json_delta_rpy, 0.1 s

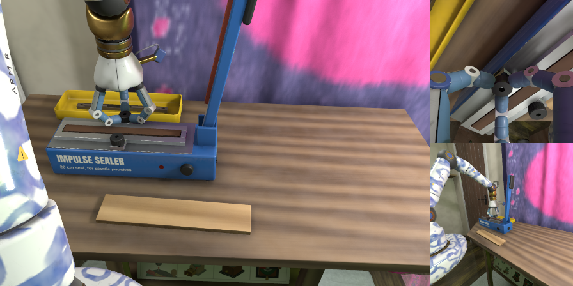R 515 107 83, 1 1 -100, -93 -36 -1, 19, tips 0 -17 131, 16 9 132, -15 9 131. Base. Camera -34 -162 527, 75 12 -65, 18 -98 3

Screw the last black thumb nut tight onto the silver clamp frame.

{"arm": {"position": {"x": -0.5, "y": -0.4, "z": -0.2}, "rotation": {"roll": 0.1, "pitch": 0.0, "yaw": -3.9}, "grip": 0.03}}
